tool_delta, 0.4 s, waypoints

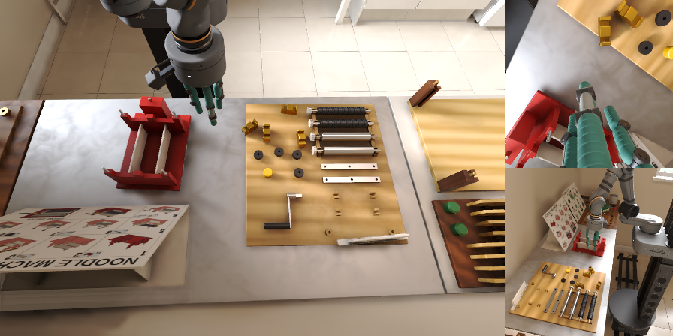R -92 494 351, 0 100 0, 98 0 -22, 43. Base. Camera 632, 2 93 38, 100 -2 0

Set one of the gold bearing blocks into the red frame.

R542574524500500462500 B500500500
